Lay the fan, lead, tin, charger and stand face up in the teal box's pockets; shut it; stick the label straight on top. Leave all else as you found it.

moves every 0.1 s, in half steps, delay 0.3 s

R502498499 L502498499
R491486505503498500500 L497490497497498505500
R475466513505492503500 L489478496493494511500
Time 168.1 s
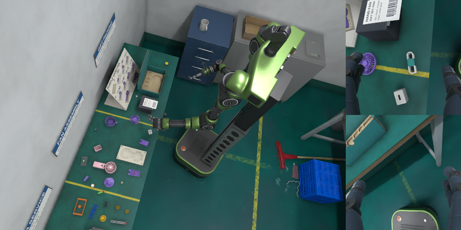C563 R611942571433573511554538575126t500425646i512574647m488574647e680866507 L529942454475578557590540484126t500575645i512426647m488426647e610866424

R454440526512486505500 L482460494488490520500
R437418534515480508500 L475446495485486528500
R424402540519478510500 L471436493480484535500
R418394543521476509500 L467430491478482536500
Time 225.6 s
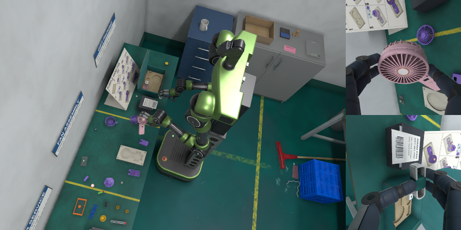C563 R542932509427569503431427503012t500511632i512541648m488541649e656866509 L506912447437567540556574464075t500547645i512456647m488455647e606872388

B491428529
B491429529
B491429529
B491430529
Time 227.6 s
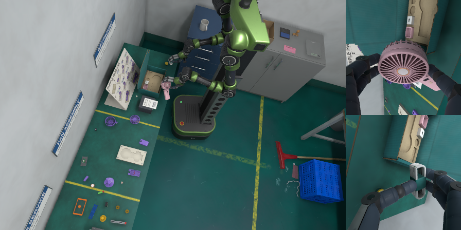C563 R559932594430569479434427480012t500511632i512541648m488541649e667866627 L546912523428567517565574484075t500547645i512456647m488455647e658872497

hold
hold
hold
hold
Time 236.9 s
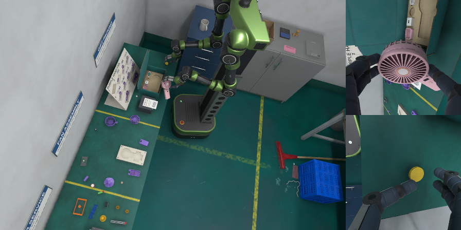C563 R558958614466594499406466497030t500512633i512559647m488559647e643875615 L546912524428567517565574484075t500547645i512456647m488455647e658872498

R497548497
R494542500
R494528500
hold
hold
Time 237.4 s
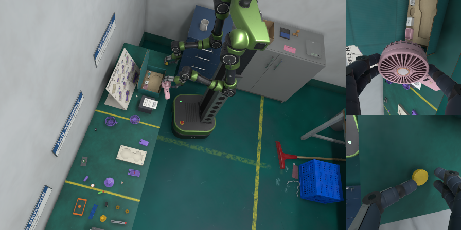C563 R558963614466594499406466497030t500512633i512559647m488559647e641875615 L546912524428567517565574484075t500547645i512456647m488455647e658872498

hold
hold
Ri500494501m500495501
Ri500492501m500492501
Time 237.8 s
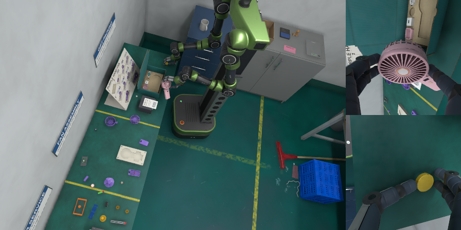C563 R557966614466594499406466497030t500512633i512559647m488559647e640876615 L546912524428567517565574484075t500547645i512456647m488455647e658872498

Ri500492501m500492501
Ri500492501m500492501
Ri500493501m500492501
Ri500495500m500492501
Rt500500499i500494500m500492500
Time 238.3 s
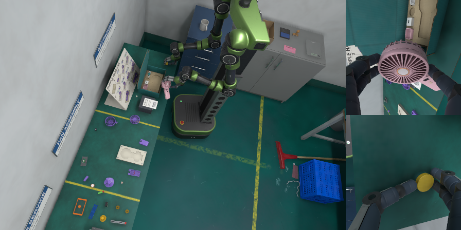C563 R557966614466594499406466497023t500512633i512551648m488552648e640876615 L546912524428567517565574484075t500547645i512456647m488455647e658872498

hold
Rt500502498
Rt500503498
Rt500504498i499497500
hold
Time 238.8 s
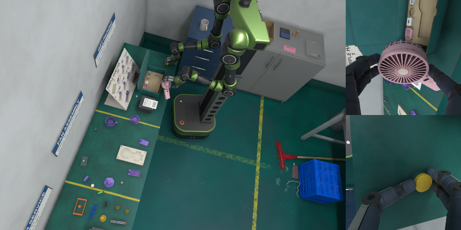C563 R557966614466594499406466497020t500510633i512547648m488549648e640876615 L546912524428567517565574484075t500547645i512456647m488455647e658872498

hold
R502474499
R498446494500500503500
R482420476502502512500
R467410455502506522500
R448418432502508527500
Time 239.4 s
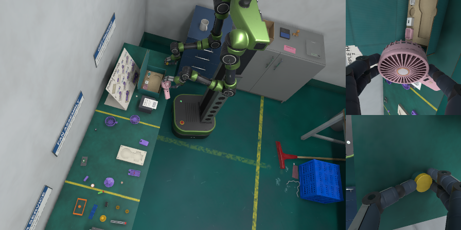C563 R557963613466594499406466497019t500511633i512547648m488549648e641875615 L546912524428567517565574484075t500547645i512456647m488455647e658872498

R434430415502510530500
R422446404502510530500
R415458396500512528500
R416470393500512521500
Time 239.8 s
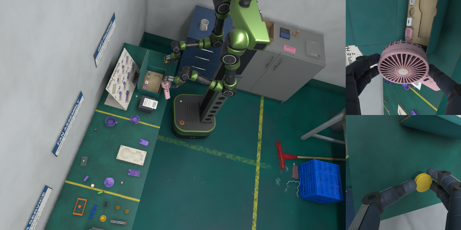C563 R550950605455589502411455500019t500511633i512547648m488549648e643875618 L546912524428567517565574484075t500547645i512456647m488455647e658872498

R413482390499514517500
R413494390498514507500
R413508390497516500500
R416522393495516491500
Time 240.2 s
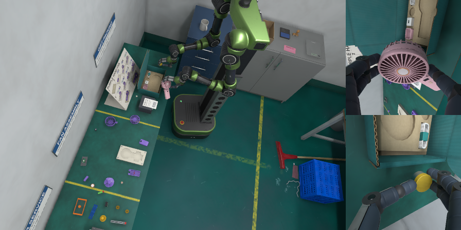C563 R538945591444583506417444504019t500511633i512547648m488549648e636876619 L546912524428567517565574484075t500547645i512456647m488455647e658872498

R418534399496516485500
R428546414494514484500
R439558434493512482500
R457564458494508487500
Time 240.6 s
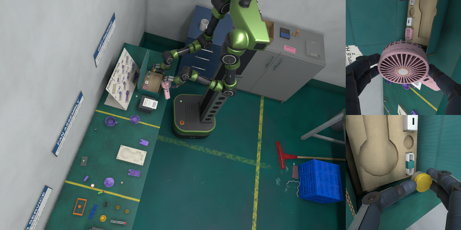C563 R523948572446584510417445513019t500511633i512547648m488549648e614876609 L546912524428567517565574484075t500547645i512456647m488455647e658872497

R471564478495506491500
R486546493
R494526500
hold
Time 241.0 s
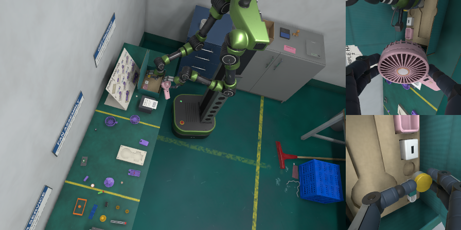C563 R514958563454588511414452519019t500511633i512547648m488549648e597871600 L546912523428567517565574484075t500547645i512456647m488455647e658872497

hold
hold
hold
hold
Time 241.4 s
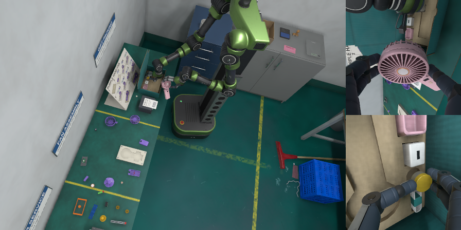C563 R514961563454588510414453520019t500511633i512547648m488549648e594870599 L546912523428567517565574484075t500547645i512456647m488455647e658872497

R502504499
R502508499502500499500
R502510499
R503510500
R504510499
R504510499
R504506499500500497500
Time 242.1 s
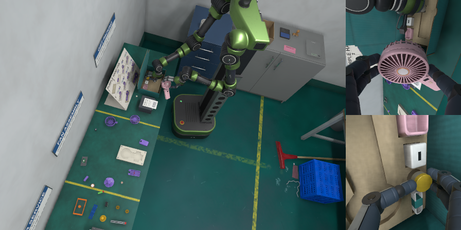C563 R514962563455589511414454520019t500511633i512547648m488549648e593869598 L546912523428567517565574484075t500547645i512456647m488455647e658872497

R503502500498500491500
R501500502496500483500
R498498501494500477500
R498498501495500478500
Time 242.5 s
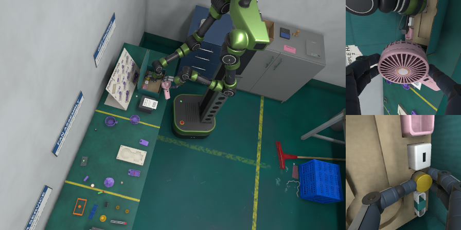C563 R514964563455589511414454520019t500511633i512547648m488549648e593869597 L546912523428567517565574484075t500547645i512456647m488455647e658872497

Rt500501500
hold
hold
Rt500501499
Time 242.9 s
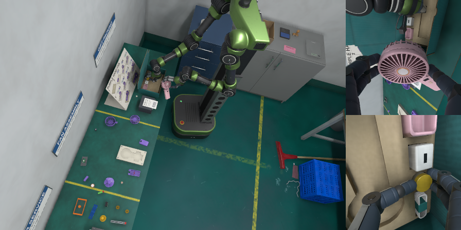C563 R514964563465593509409464521019t500512633i512547648m488549648e586866596 L546912523428567517565574484075t500547645i512456647m488455647e658872497

Rt500502498
Ri500503500m500505500
Rt500503497i500508499m500508499
Rm500508499
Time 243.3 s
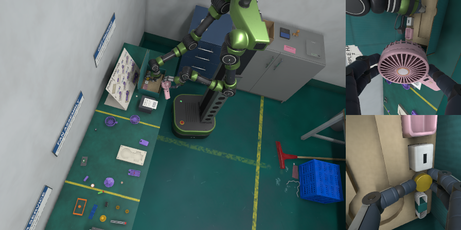C563 R514964563467594508408466521020t500511633i512547648m488549648e585866595 L546912523428567517565574484075t500547645i512456647m488455647e658872497

Ri500508499m500507499
Rt500500501i500503500m500503500
R501498502t500499503i500501501m500500501
Rt500498503
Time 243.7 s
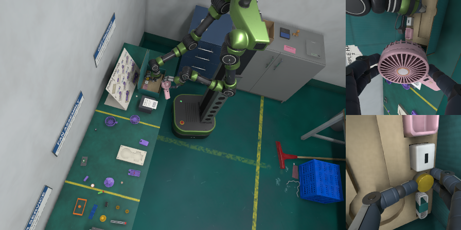C563 R514964563467594508408466521025t500513631i512554647m488556647e585866595 L546912523428567517565574484075t500547645i512456647m488455647e658872497

Rt500497503
Ri500499500
Rt500497502
Rt500498501
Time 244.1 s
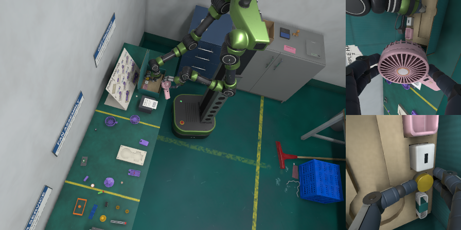C563 R514964563467594508408466521028t500512633i512557648m488558648e585866595 L546912523428567517565574484075t500547645i512456647m488455647e658872497

Rt500498500
Rt500499499
Rt500499499
Rt500500499
Rt500501500
R506480500t500502501 L505504509494504500500
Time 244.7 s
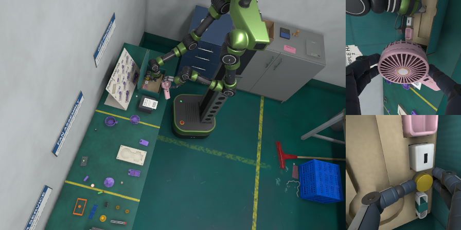C563 R514964563467594508408466521028t500511633i512555648m488557648e585866595 L546912523428567517565574484075t500547645i512456647m488455647e658872497

R513454500497502503500t500501501 L510512521487510500500
R522434508488506505500 L515522534476516499500
R534426519479512510500i500501500 L517530546467520501500
R539430537471518512500i500501499m500500499 L517534554462524501500
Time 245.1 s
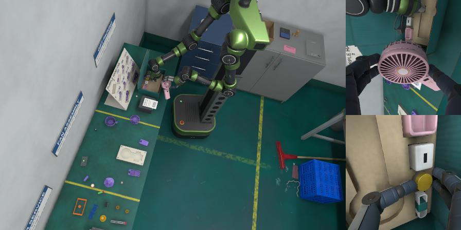C563 R514962562467594508408466521027t500512633i512555648m488557648e587867596 L546913524428568517565574482075t500547645i512456647m488455647e658872497

R544440552465522514500i500502499m500501499 L510536559459526501500
R542448569462524517500 L502536564457526499500
R541452580462524517500m500500499 L493536566456526500500
R535452591460524515500 L481532571456526500500
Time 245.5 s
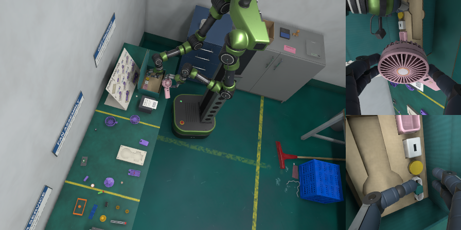C563 R519951566462593499412465533027t500512633i512556647m488557648e603874605 L548918532430570512561569461075t500547645i512456647m488455647e653873491

R530452598460526515500 L472530573457526499500
R522452601459526513500 L461528575457528499500
R517452604461526512500 L454526575459526498500
R506450607461526512500 L448522575458526496500
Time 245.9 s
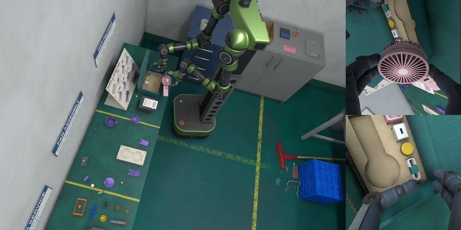C563 R524944579454588485420467551028t500512633i512557647m488557647e620877614 L546924542431572505554556438075t500547645i512456647m488455647e641875494

R495452609462526511500 L444518576458526496500
R478452607462526511500 L442514574459526495500
R462452607462526511500 L445508572459524495500
R447454602462526508500 L452504567461522494500
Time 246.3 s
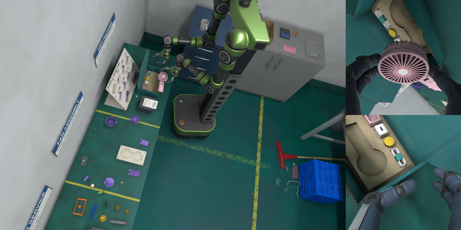C563 R526936595446580474431476568028t500512633i512557647m488557647e629877614 L538928553432574498545539420075t500547645i512456647m488455647e627877506

R436458598462526508500 L456500560465518493500
R434462589465524506500 L469498544474514493500
R436466580468522506500 L482496525
R452474558477516504500
